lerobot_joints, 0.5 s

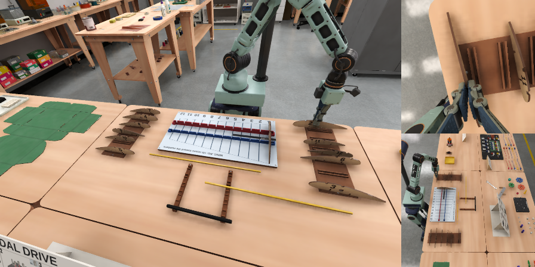R joints -59 24 6 112 -3 44 -28, 224 398 37, -1 0 -100, 100 8 -1, 3. Torso joints 411. Base. Camera 990 81 611, -70 -23 -68, -25 97 -7
{"j1.pos": -59.0, "j2.pos": 23.6, "j3.pos": 5.9, "j4.pos": 112.3, "j5.pos": -3.0, "j6.pos": 44.5, "j7.pos": -28.3, "grip.pos": 2, "t1.pos": 410.8, "forward.pos": 0.0, "left.pos": 0.0, "turn_left.pos": 0.0}

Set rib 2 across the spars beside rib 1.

{"j1.pos": -56.3, "j2.pos": 14.0, "j3.pos": 2.9, "j4.pos": 113.4, "j5.pos": -0.3, "j6.pos": 53.2, "j7.pos": -19.4, "grip.pos": 0, "t1.pos": 410.8, "forward.pos": 0.0, "left.pos": 0.0, "turn_left.pos": 0.0}
